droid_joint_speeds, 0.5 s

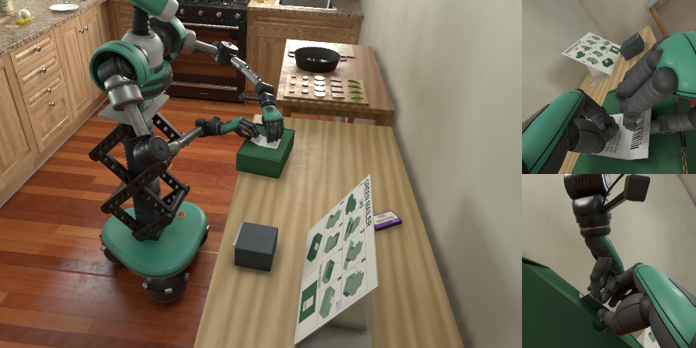R joints 39 29 -84 108 118 80 -88, 488 -14 100, 87 -6 -49, 49 7 87, 10, tips 16 34 124, 20 60 125, 4 58 125, -13 58 121, -28 60 109. L joints 70 37 -80 89 96 -29 -31, 550 -15 92, 16 -32 -94, -39 85 -35, 0, tips 14 -49 121, 22 -52 126, 5 -51 124, -13 -51 121, -28 -53 109. Torso joints 269. Base. Camera 742 -1461 935, -12 81 -57, 98 18 5

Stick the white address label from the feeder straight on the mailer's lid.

[0.00, 0.00, 0.00, 0.00, 0.00, 0.00, 0.00, 0.85, -0.001, -0.004, 0.000, 0.002, 0.001, 0.000, 0.000, 0.002, 0.001, 0.000, 0.000, 0.000, 0.000, 0.000, 0.000, 0.00, 0.00, 0.00, 0.00, 0.00, 0.00, 0.00, 1.00, -0.004, 0.023, 0.011, 0.002, -0.013, 0.007, -0.002, -0.007, 0.003, 0.000, 0.000, 0.000, 0.000, 0.000, 0.000, 0.000, 0.000, 0.000, 0.000]
